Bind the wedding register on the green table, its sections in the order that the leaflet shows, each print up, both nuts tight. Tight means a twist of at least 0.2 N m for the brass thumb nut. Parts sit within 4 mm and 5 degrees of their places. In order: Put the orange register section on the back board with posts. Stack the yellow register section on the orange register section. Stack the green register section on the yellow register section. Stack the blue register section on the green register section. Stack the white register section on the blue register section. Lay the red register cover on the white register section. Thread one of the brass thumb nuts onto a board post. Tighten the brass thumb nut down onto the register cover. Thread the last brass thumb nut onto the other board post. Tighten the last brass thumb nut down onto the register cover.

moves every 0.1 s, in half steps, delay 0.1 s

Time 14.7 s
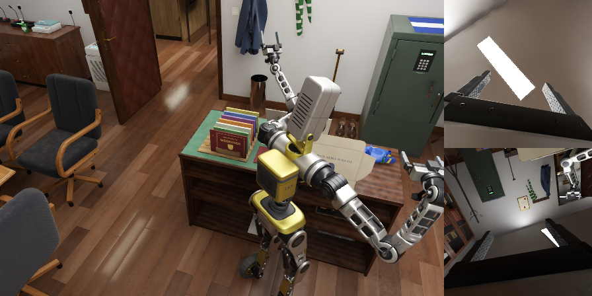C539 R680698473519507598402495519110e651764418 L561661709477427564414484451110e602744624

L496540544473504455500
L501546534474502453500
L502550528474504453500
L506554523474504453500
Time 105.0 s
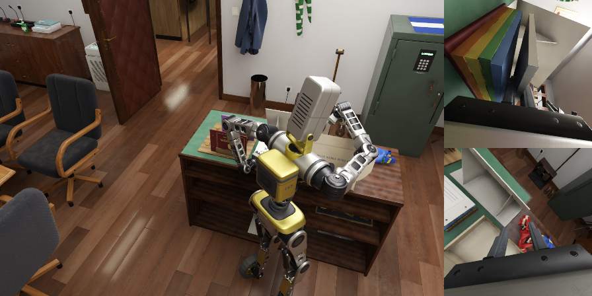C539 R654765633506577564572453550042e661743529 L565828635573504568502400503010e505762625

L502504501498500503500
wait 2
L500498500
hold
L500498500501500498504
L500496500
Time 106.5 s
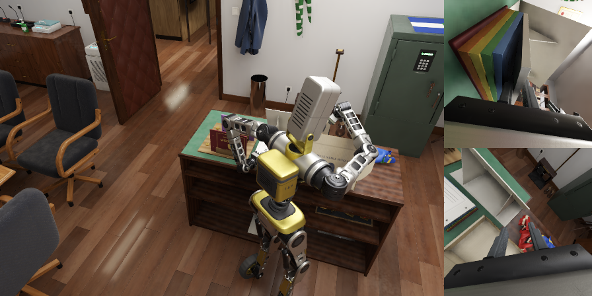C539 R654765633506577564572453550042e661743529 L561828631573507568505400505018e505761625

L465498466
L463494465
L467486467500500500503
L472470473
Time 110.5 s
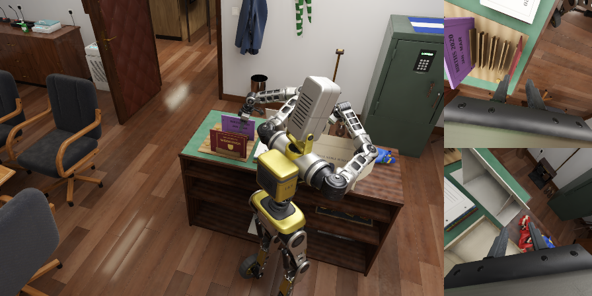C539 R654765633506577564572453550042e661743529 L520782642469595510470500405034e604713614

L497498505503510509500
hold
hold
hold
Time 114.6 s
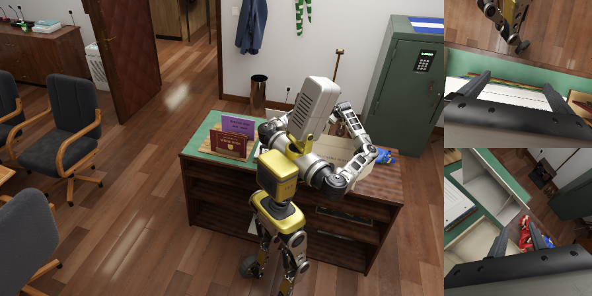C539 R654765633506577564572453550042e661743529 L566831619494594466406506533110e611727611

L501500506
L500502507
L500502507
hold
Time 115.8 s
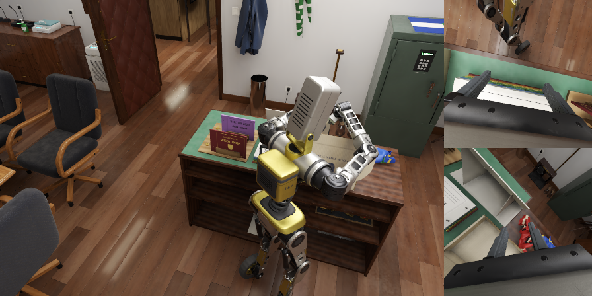C539 R654765633506577564572453550042e661743529 L565827616494594466406506533110e611725610

L487448491502492501500
L477444498503482502500
L465446505505472506500
L455446513509462508500
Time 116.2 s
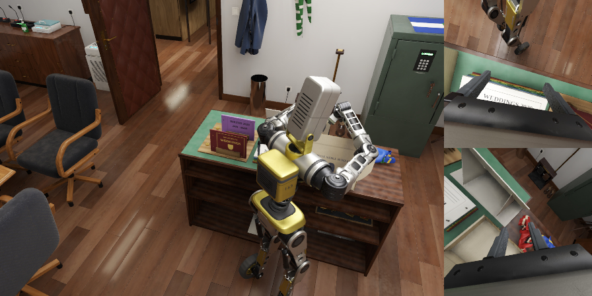C539 R654765633506577564572453550042e661743529 L560817616496595469402502520110e610717608

L448446520510456510480
L444448525513454509500
L443450529514454512460e473476518
L446452533515454513463
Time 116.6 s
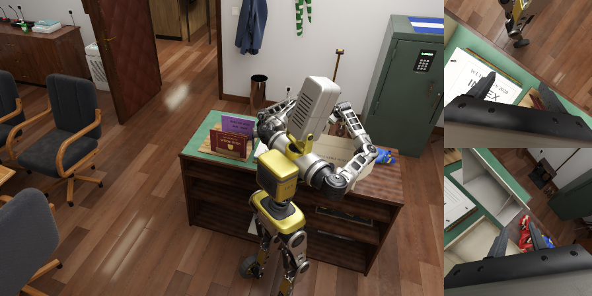C539 R654765633506577564572453550042e661743529 L548805622498597477401495485060e604711612

L451454536515454513474
L454454539515454513500
L457454541517456514500
L459458538519458515500
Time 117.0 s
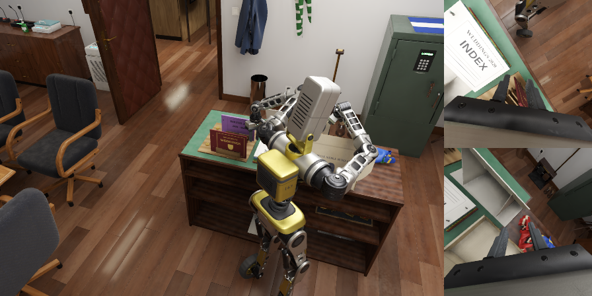C539 R654765633506577564572453550042e661743529 L538794630495599489414490451034e602709614

L462462534520458516500
L463466533522458518500
L463470528522458518500
L463474525524460519500
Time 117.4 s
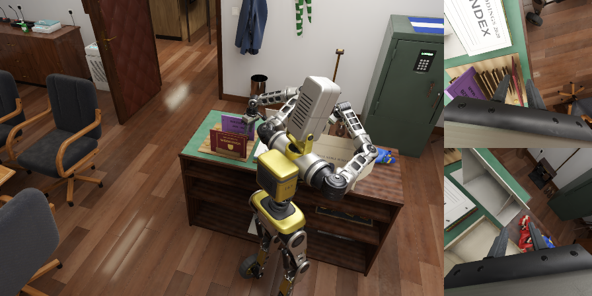C539 R654765633506577564572453550042e661743529 L529786637484599501436490424034e603711613

L462478523524460519500e511516498
L466482518520464516500
L468486514519470515500
L476492510515480510500
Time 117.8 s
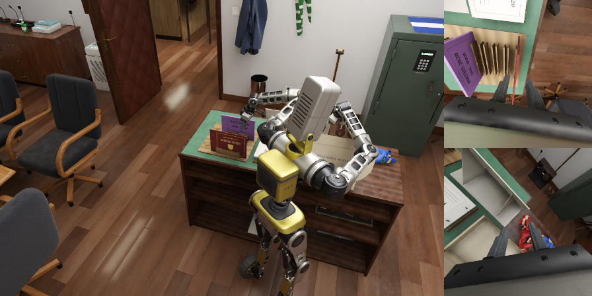C539 R654765633506577564572453550042e661742529 L521782642468594512462498408034e605715613

L487496505510488507500
L493498503505494503500
hold
hold
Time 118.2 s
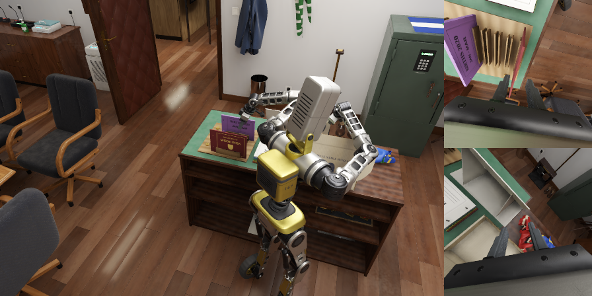C539 R654765633506577564572453550042e661742529 L520781642466593513465501406034e606717614

L495508504
L488520506
L479536510499500502500
L469550513
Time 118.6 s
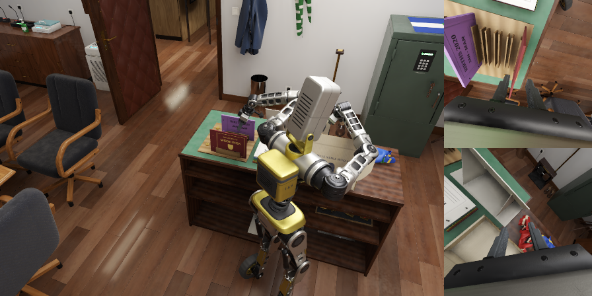C539 R654765633506577564572453550042e661742529 L516787644465593513465500406034e603718617

L466558513
L468560514
L472556512
L477550508
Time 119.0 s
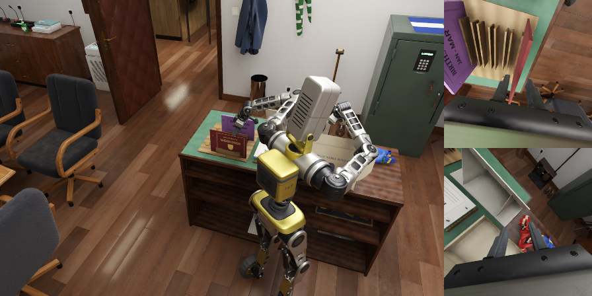C539 R654765633506577564572453550042e661742529 L510799647465593513466500406034e596724627

L484542506e475518522
L487536505e481514516
L491526503e488512511
L494516501e493508507
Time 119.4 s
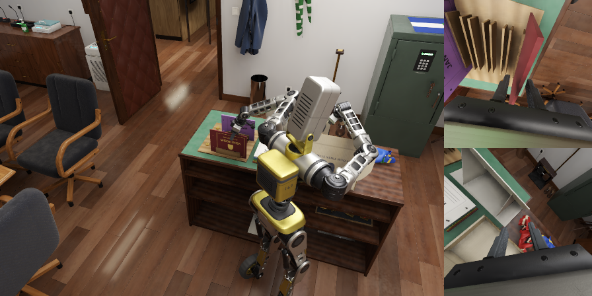C539 R654765633506577564572453550042e661743529 L507807648465593513465500406034e592728631

hold
hold
L500500500
hold
L500500500500500500466
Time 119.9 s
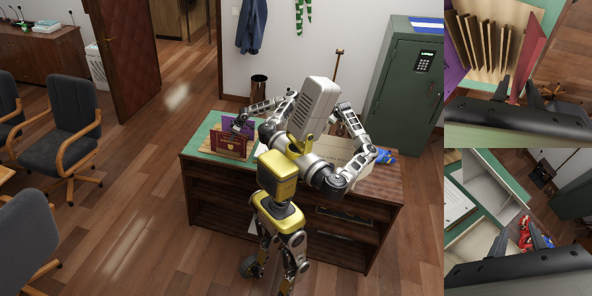C539 R654765633506577564572453550042e661742529 L506808648465593513465500406034e591729631

hold
hold
hold
L500498500
L500490500
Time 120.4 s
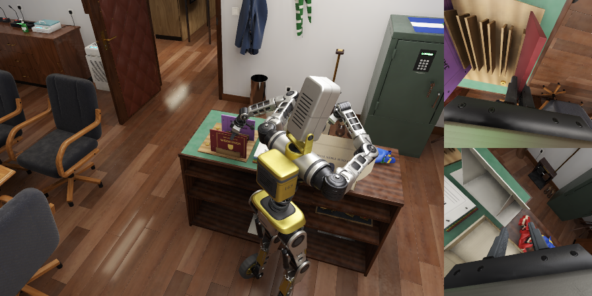C539 R654765633506577564572453550042e661742529 L506808648465593513465500406006e591729631

L500478500
L500460500
L503444499
L508434498501494498500
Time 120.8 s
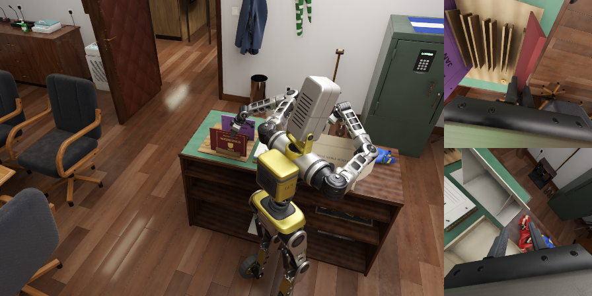C539 R654765633506577564572453550042e661742529 L507802648466593513465500406006e593725629

L515432496505486493500
L525436493509478487500
L535446488510472482500
L542456485509466480500
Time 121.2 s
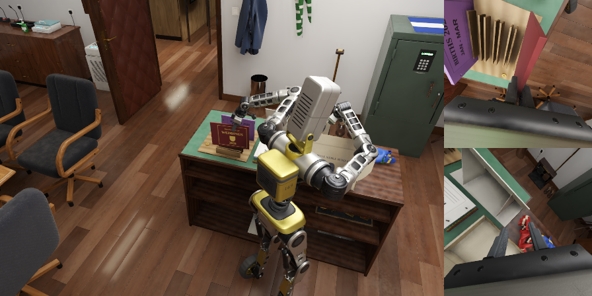C539 R654765633506577564572453550042e661742529 L511787647471595512478506403006e595717624

L546462486508462474500
L545468487505464472500
L542472485503466471500
L539476486503466468500
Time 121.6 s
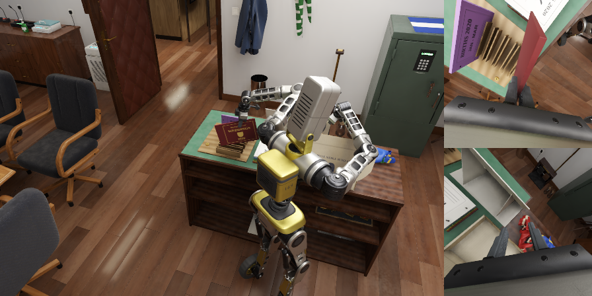C539 R654765633506577564572453550042e661742529 L521779643488599511507512401006e596710620

L538476487501466467500
L535478488498468467500
L534480487497468466500e472466498
L534484489496470463500
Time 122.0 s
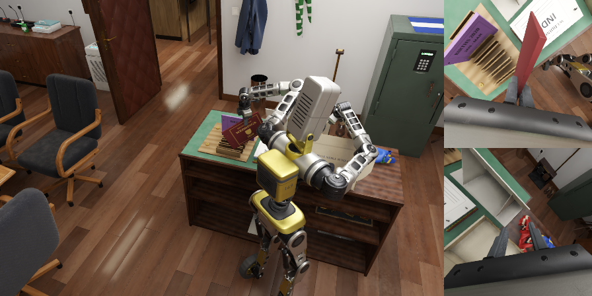C539 R654765633506577564572453550042e661742529 L530774640514598511538504408006e591703620

L533488491496472463500
L532492493493472464500
L531498494492472463500
L531504497491472464500
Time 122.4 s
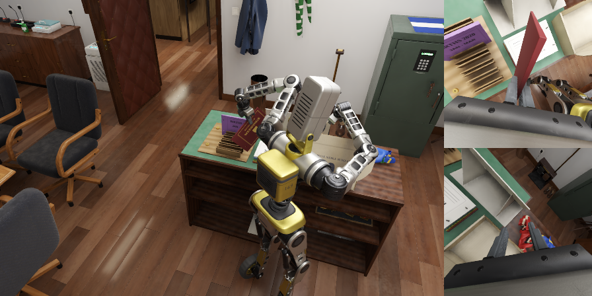C539 R654765633506577564572453550042e661742529 L537773638539591512557486419006e583698622

L533510498489472463500
L534516499489474463500
L535522502489474463500
L535528502487474462500
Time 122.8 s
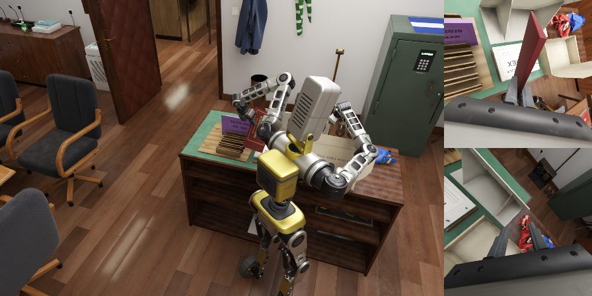C539 R654765633506577564572453550042e661742529 L545776638560578515565462434006e574697626

L535532502485476463500
L533536501486476464500
L533540501486474464500
L533542501486472464500
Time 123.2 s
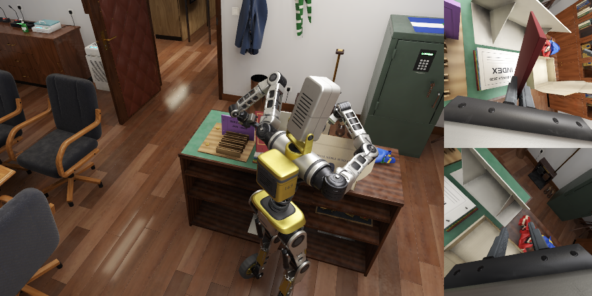C539 R654765633506577564572453550042e661742529 L553785639577560520562437453006e562701632

L532544500486474464500
L528544498486474464500
L527544499488472465500
L524544497489470466500
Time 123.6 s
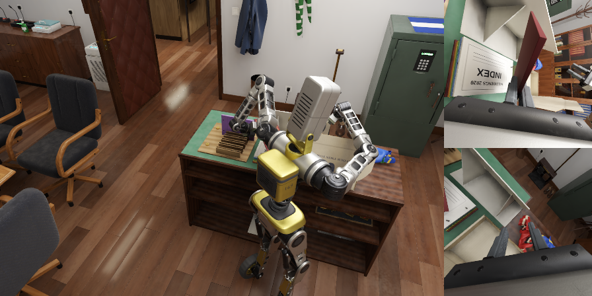C539 R654765633506577564572453550042e661742529 L560795639585540533549418473006e545710637

L519544496491470464500
L516546494491470464500
L515546493491468467500
L511546491493466468500
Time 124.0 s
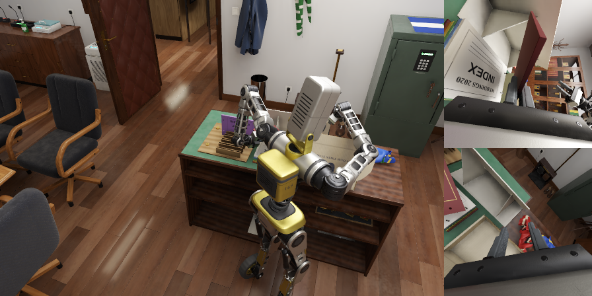C539 R654765633506577564572453550042e661742529 L563804638584523549533406487006e524728638

L509546487493468468500
L510548482493470468500
L511550481494472469500
L511546484497480476500
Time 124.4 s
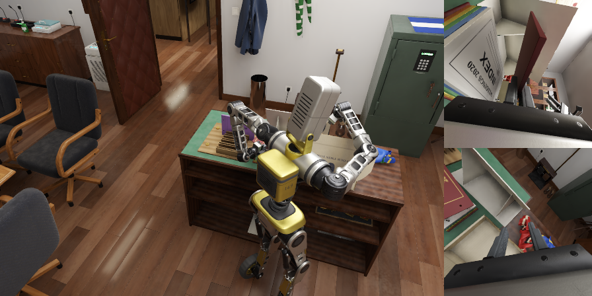C539 R654765633506577564572453550042e661742529 L566815635573507568511401498006e507752629

L509538487499488484500
L505526493498494492500
L501514498
hold
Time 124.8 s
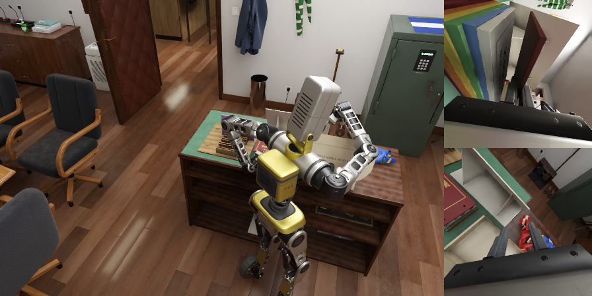C539 R654765633506577564572453550042e661742529 L567823633567501574501400501006e504763623

L498500499501500498500
L498500499
hold
hold
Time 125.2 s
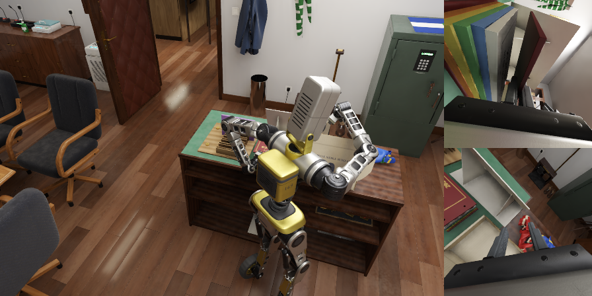C539 R654765633506577564572453550042e661742529 L567823633567501574500400501006e504763623

L498502499502498497500
L498506499502496497500
L499508497
L498506499500498500500
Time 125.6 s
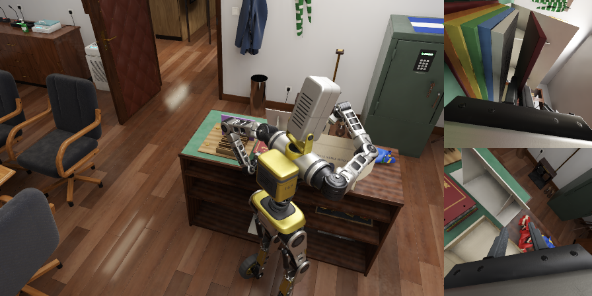C539 R654765633506577564572453550042e661742529 L567825633566500575499400500006e503765621

L500504500499500502500
L500504500498500503500
L500504500496500502500
L500504500496500502500
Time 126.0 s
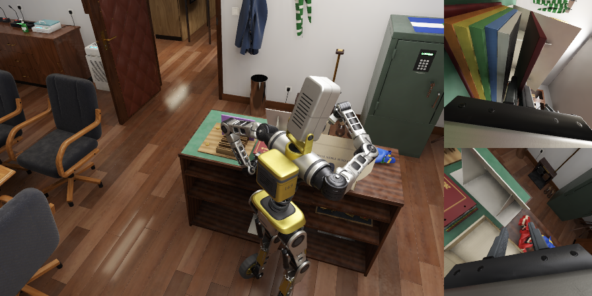C539 R654765633506577564572453550042e661742529 L567826633566503575502400503006e503765622

L500504500498500503500
L500502500498500503500
L500502500496500502500
hold
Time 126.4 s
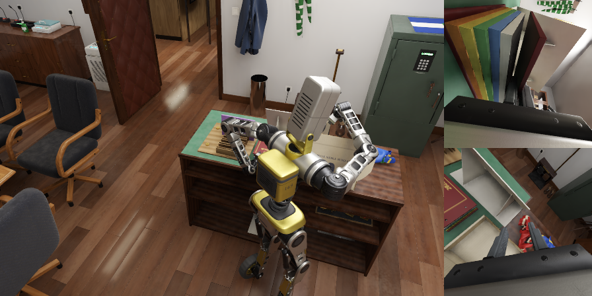C539 R654765633506577564572453550042e661742529 L567827633565507575504400505006e504764622

hold
L500498500501500498506
hold
L500498500500500500510
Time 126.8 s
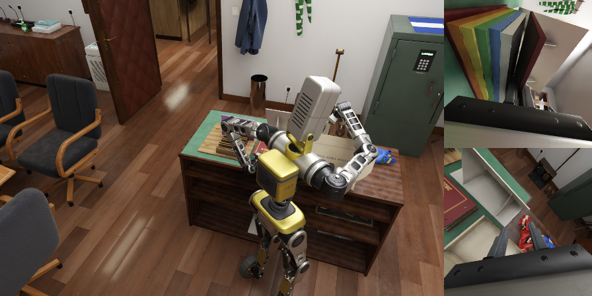C539 R654765633506577564572453550042e661742529 L567827633565508575504400506006e504764622

L500496500500500500504
L500498500
L498496496500500500503
L494496491
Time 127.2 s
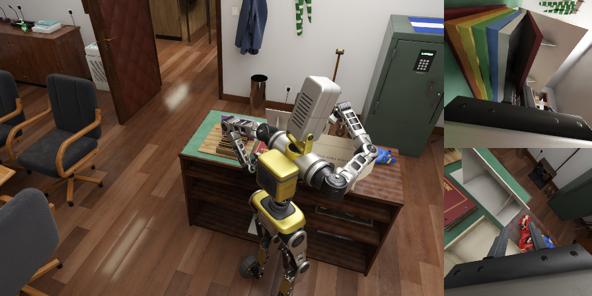C539 R654765633506577564572453550042e661743529 L567826633565508575504400506011e504763623

L487498484
L480498476
L475500473
L473502469
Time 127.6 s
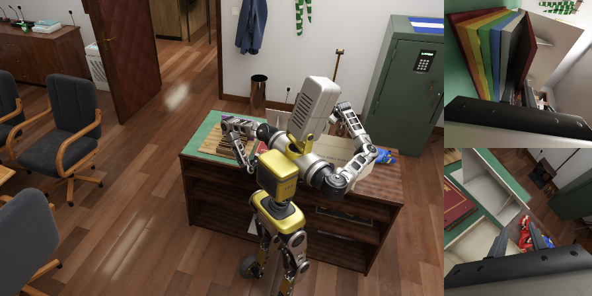C539 R654765633506577564572453550042e661742529 L563826628565508575505400506014e502763622

L474502470
L477500474
L485502483
L492502490
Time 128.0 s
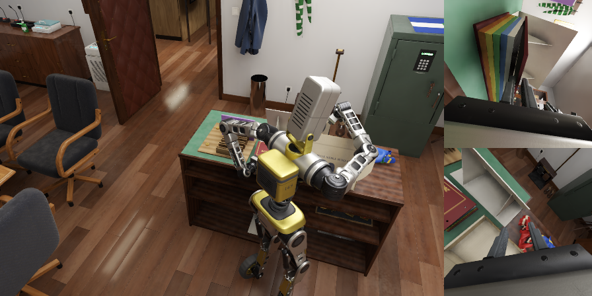C539 R654765633506577564572453550042e661742529 L558826622565508575505400506014e501764619

L496500495
hold
hold
L501500503
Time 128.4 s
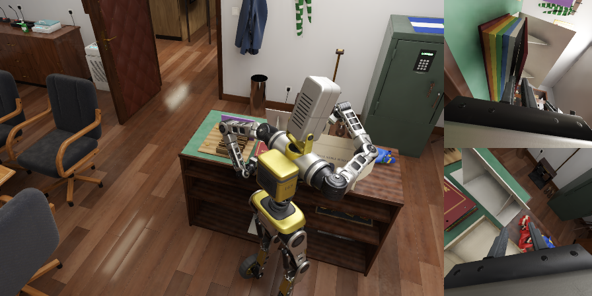C539 R654765633506577564572453550042e661742529 L557826621565508575504400506014e501765619

L503502507499498497500
L506502512498496496500
L510500514496494495500
L509500511496496495500
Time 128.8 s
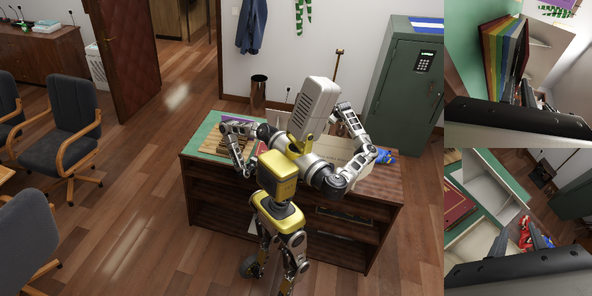C539 R654765633506577564572453550042e661742529 L559826624563507577501400508014e501765619

L505502506497496498500
L502500504
hold
hold
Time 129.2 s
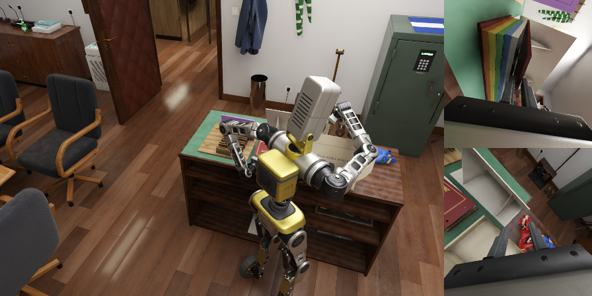C539 R654765633506577564572453550042e661742529 L559826625562508578501400509014e501765619

L500500500500500500486
hold
hold
hold
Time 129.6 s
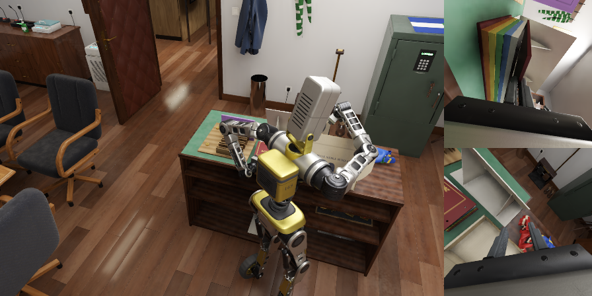C539 R654765633506577564572453550042e661742529 L559826625562508578501400509005e501765619

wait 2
L499500502
L498500503500502500500
L498500506501504498500
L497500508501506498500
L498500510500506500500
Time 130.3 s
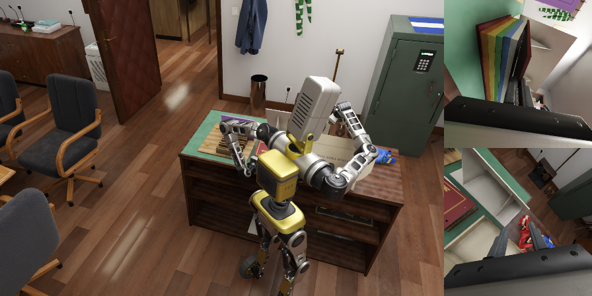C539 R654765633506577564572453550042e661742529 L559826626564507576501400509005e502764620

L498500510500506500500
L496500509501504498500
L497500508501504498500
L497500508498506499500
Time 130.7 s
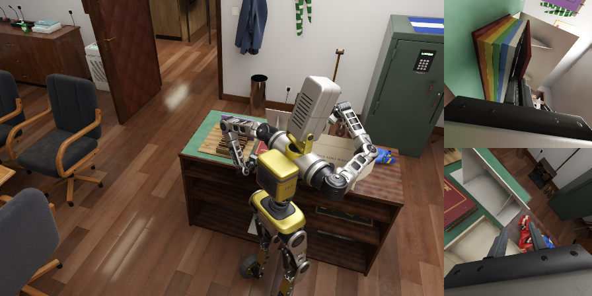C539 R654765633506577564572453550042e661742529 L558826628567507574501400509005e502762622

L497500508
L498500506499504497500
hold
hold
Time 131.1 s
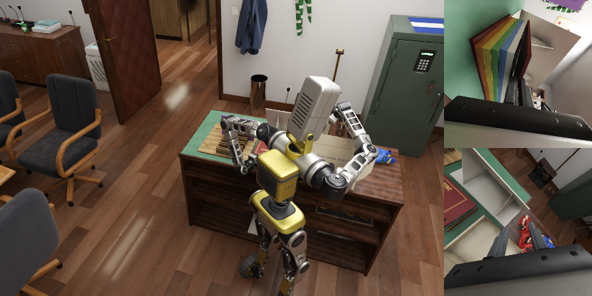C539 R654765633506577564572453550042e661742529 L558827629570507572501400509005e503761623

L500500500500500500500
L500500500502500501500
L500500500502500501500
L500500500502500504500
hold
L500500500502500501510
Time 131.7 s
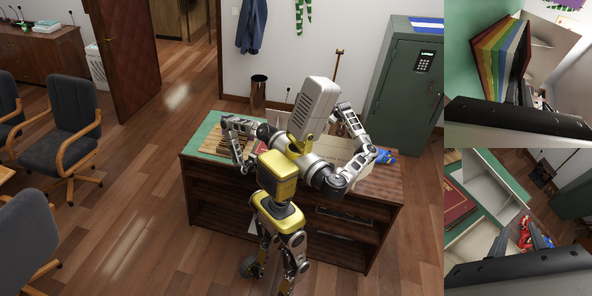C539 R654765633506577564572453550042e661742529 L558827629569508571503400508005e503760623

L500500500501500498509
hold
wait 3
L497500498
L495500494
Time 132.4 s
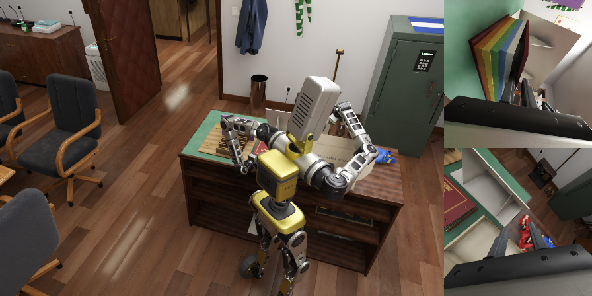C539 R654765633506577564572453550042e661742529 L558827629570507572502400508014e503761623

L489500488
L483500483
L483500483
L484500484
